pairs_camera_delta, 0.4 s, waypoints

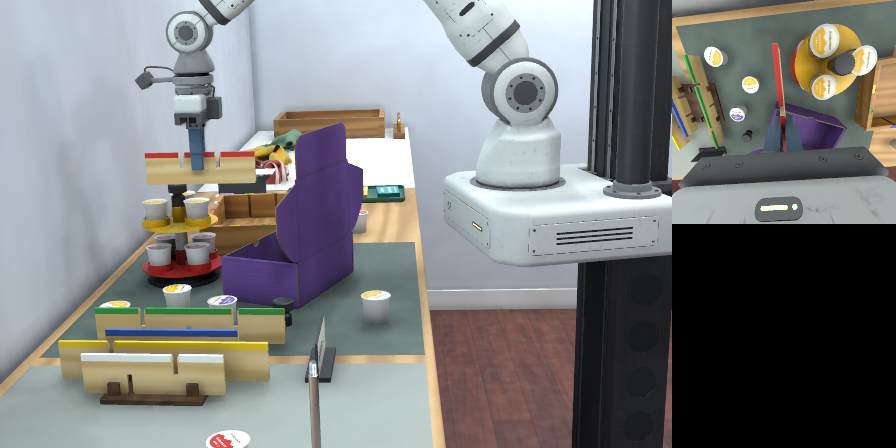R -241 -108 1528, 3 97 25, 7 -25 97, 4. Base. Camera 509, -3 -97 -25

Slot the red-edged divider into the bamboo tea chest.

position x=+19 y=-54 z=+143 rotation rx=+0.3 ry=-1.1 rz=-0.4 grip=-4 | base forward=+0 left=+0 turn_left=+0.0
